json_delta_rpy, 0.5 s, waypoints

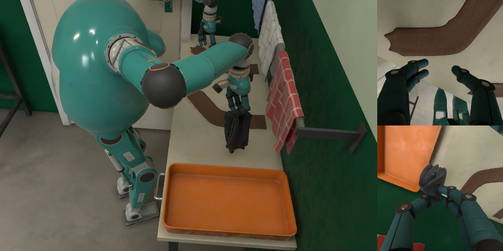R 304 -414 1047, 12 -6 -99, -5 100 -6, 0, tips 0 -15 145, 12 3 146, -12 1 147. L 480 171 891, 0 -1 -100, 10 -99 1, 45, tips 0 32 146, 12 -31 147, -12 -31 147. Base. Camera -163 -1037 1760, 30 62 -72, 92 -39 4

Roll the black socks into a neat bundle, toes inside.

{"right": {"position": {"x": -40.1, "y": -84.3, "z": 0.0}, "rotation": {"roll": 1.7, "pitch": 1.9, "yaw": -12.2}, "thumb": {"thumb_x": 0.0, "thumb_y": 23.0, "thumb_z": -11.6}, "index": {"index_x": 0.0, "index_y": -16.1, "index_z": -8.5}, "middle": {"middle_x": 0.0, "middle_y": -18.2, "middle_z": -9.8}}, "left": {"position": {"x": 0.0, "y": 0.0, "z": -0.1}, "thumb": {"thumb_x": 0.0, "thumb_y": 0.5, "thumb_z": -0.1}, "index": {"index_x": 0.0, "index_y": -0.1, "index_z": -0.1}, "middle": {"middle_x": 0.0, "middle_y": -0.1, "middle_z": -0.1}}, "base": {"forward": -0.1, "left": -0.2, "turn_left": 0.0}}
